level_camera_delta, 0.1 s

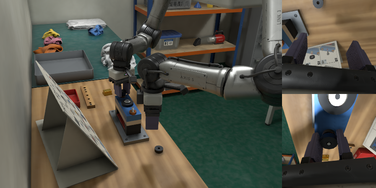R -69 506 999, 0 100 0, -78 0 -62, 31. L 41 465 735, 0 100 0, 0 0 -100, 80. Base. Camera 633, 1 46 89, 100 -2 0

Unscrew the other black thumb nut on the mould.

R500500500500488500489 L500500500
